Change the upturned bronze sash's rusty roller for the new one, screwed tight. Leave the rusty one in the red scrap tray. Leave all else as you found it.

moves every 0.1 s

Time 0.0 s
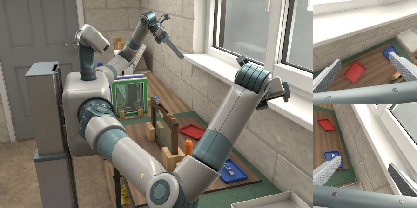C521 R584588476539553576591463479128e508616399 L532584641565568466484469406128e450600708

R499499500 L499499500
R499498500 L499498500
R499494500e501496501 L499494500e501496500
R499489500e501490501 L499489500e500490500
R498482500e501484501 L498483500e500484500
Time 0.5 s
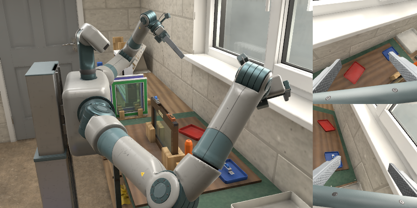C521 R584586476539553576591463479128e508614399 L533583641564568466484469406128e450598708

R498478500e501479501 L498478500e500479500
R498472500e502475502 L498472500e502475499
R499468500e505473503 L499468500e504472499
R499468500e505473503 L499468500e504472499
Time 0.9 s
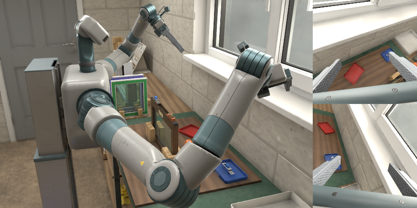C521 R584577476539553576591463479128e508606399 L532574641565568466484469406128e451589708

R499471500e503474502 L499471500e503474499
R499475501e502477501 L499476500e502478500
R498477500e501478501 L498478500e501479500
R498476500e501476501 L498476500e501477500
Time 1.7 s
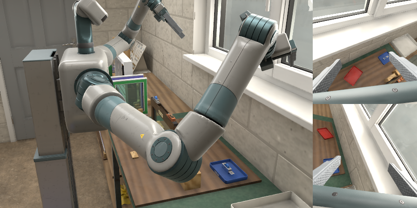C521 R584559476539553576591463479128e509587399 L532555641564568466484469406128e451571707

R498472500e501474501 L498472501e500474500
R498472500e502475501 L498472501e501474500
R499474501e502475501 L499474500e501475500
R499475501e501476501 L499475500e501476500
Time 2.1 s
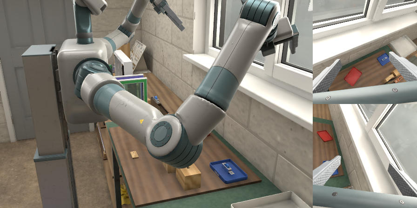C521 R584549476539553576591463479128e509578400 L532545641564568466484469406128e451561707

R499474500e501475501 L499475500e501476500
R499472500e502474501 L499472500e502474500
R498472500e502473501 L498472500e501474500
R498474500e502475501 L498473500e501475500
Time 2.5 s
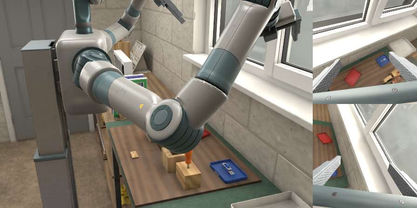C521 R584540476539553576591463479128e509569400 L532536641564568466484469406128e451552707

R498475500e501477501 L498476500e501477500
R499475500e501476501 L499476500e501476500
R499477500e499476500 L499478500e499476501
R499481500e498479499 L499481500e498479501
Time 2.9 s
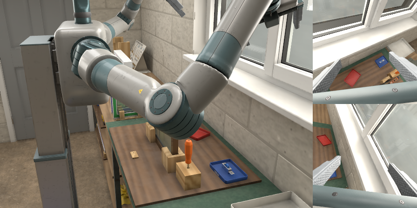C521 R584531476539553576591463479128e508560399 L532528641564568466484469406128e451543708

R498486500e499485499 L498486500e498485501
Le500493500
hold
hold
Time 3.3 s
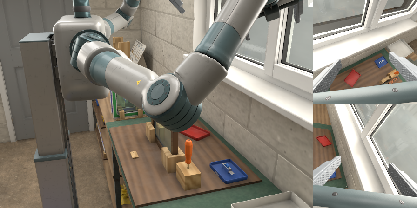C521 R584528476539553576591463479128e508556399 L532524641564568466484469406128e450540708

hold
hold
hold
hold
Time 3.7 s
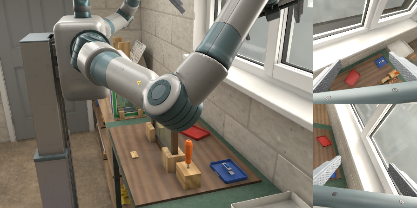C521 R584528476539553576591463479128e508556399 L532524641564568466484469406128e450539708

B496504501
B487513504
B477522508
B469530510
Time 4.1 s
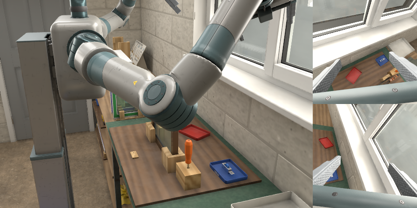C521 R578529482537553576591464481128e503556404 L524525647565569467485469406128e442539712

B463537512
B458542514
B456543515
B457542514
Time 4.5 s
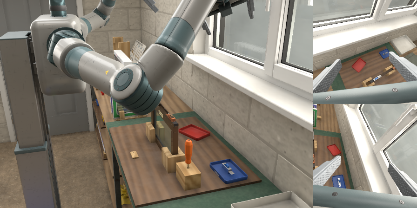C521 R557528504534553578592463485128e488556420 L496524667566568470489469406128e414539726

B460539513
B464535512
B471528510
B480520507
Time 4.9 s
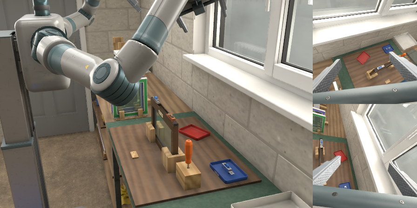C521 R540527520532553579592463488128e474556435 L474524680568568472492469405128e389540738

B490511504
R504502496
hold
hold
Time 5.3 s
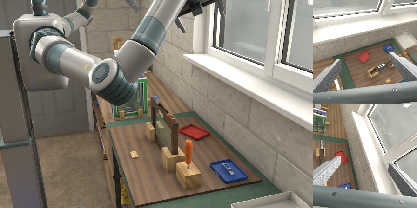C521 R541529521531553579592463488128e471556438 L474525681567569472493469405128e385540739

hold
hold
hold
hold
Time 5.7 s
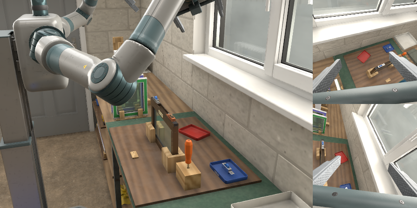C521 R539528521532553579592463488128e471556437 L472524681568568472493469405128e384539740

hold
hold
hold
hold
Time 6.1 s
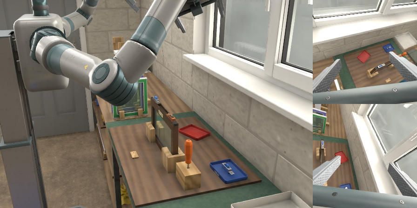C521 R540528521531553579592463488128e471556438 L473524681567569472493469405128e384539740

hold
hold
R499501501500500501500
R501507503499501502500
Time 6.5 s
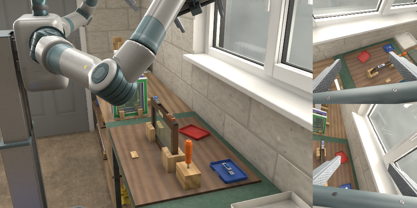C521 R540528521531553579592464488128e471556438 L472524681567568472493469405128e384539740

R504516506498502505500
R506525509496504508500e506501505
R507535512494505511500e506500505
R507543514493507513500e507500506
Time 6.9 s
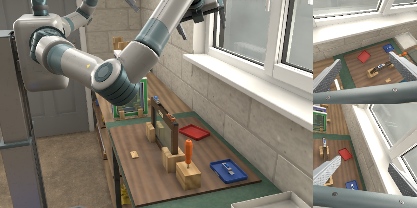C521 R542538525529560574595473485128e473556439 L473524681567568472493469405128e384539740

R507552515491508515500e509502508
R506561515490509517500e510503509
R505568514488510518500e511501510
R503573512487512518500e510503510
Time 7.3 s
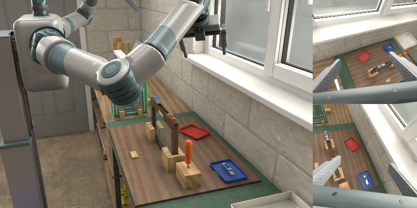C521 R545560530522575563597491476128e475557441 L473524681567568472493469405128e384540740

R499576509485513518500e511503511
R495579506484514517500e511503511
R491579503484514516500e511503511
R489577499483514515500e510502510
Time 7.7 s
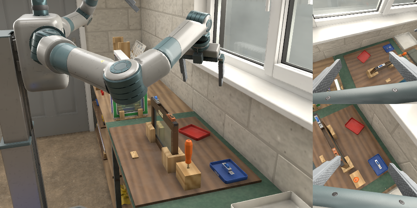C521 R544589532514589544592505461128e478558444 L473524681567568472493469405128e384539740

R486575495483514513500e511502512
R484571491483513512500e511502512
R482566488483513510500e510502511
R481559485484512508500e509502510
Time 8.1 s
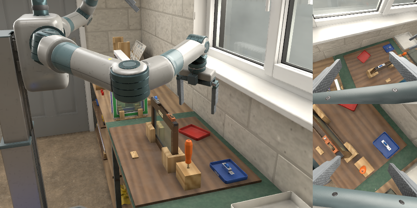C521 R539614529506597522583507445128e481558448 L473524681567568472493469405128e384539740

R481552484485510507500e508501509
R483545484487509505500e507501508
R484538485488508504500e506501507
R486530487490506503500e506501507
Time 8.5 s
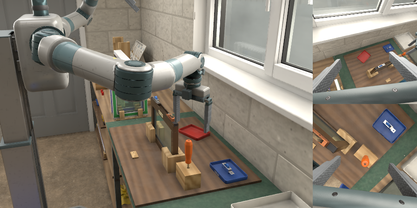C521 R533631524501600506576503435128e483559450 L473524681567568472493469405128e384539740

R489521490493504502500e504502505
R492514493495503501500e504501505
R495507495
hold
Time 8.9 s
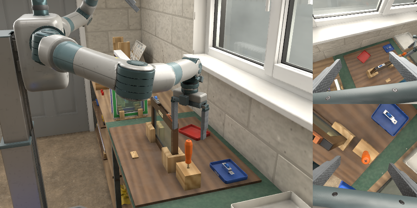C521 R531636522500600500574500432128e484559451 L473524681567568472493469405128e384539740

hold
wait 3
R499498500
hold
hold
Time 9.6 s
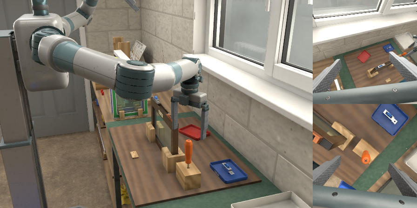C521 R530635522500600500574500432128e484559450 L473524681567568472493469405128e384539740

hold
R499510498500501500460
R499522496500502500460
R499536496500502500460
R500543497500501500460
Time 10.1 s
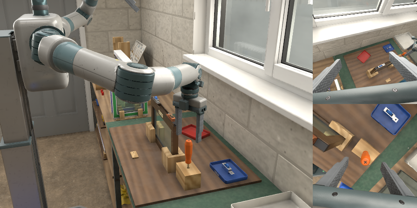C521 R531642521500600500572500431087e484561451 L472524681567568472493469405128e384539740

R499546498500500500460
R499545499500500500487
R499538500
R499529500
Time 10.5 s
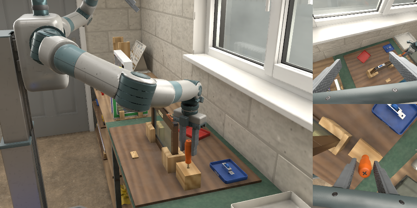C521 R531658520499600500572500431045e484568453 L473524681567568472493469405128e384539740

R499516500
hold
hold
hold
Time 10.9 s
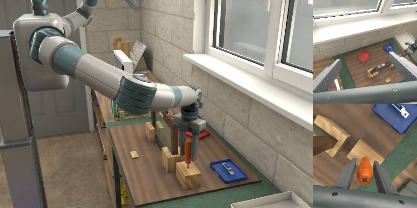C521 R531662520500600500572500431045e484570453 L473524681567568472493469405128e384539740

R499499500500500500460 L503509494502502500460
R499499500500500500460 L507520487505504501460
R499498500500500500460 L512534479509507502460
R499496500501500500490 L516543474512509503460
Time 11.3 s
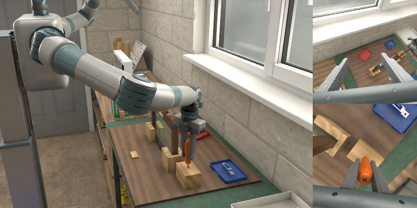C521 R530662520500600499572500431027e484570454 L476532676565571473488475404074e387541739

R499486500501500500490 L518550470513510503460
R499474500501501500490e501487497 L519553469514511503487
R499460500500505500500 L519553468514511502500
R499450500500510500500 L519554469514512502500
